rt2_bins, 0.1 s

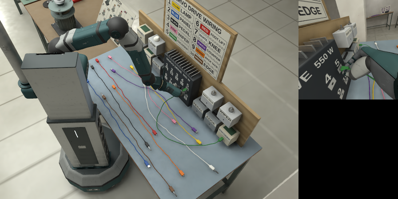R 2 -642 957, 47 -66 -59, -84 -54 -7, 2, tips 14 35 124, 16 60 125, 6 45 62. Base. Camera -945 -398 2158, 59 -3 -80, -4 -100 0

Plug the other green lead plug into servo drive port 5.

0 129 126 128 128 128 128 255 128 128 128 128 128 128 128 128 128 128 128 128
